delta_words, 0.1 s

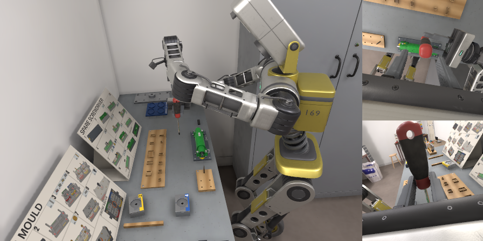R -55 574 994, -5 5 -100, -100 0 5, 26. L -56 453 983, 0 100 0, 3 0 100, 55. Base. Camera 758, -4 52 85, 100 7 0

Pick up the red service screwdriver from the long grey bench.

R right 0 close 8 L right 1 up 1 away 8 cw 1 B500500500
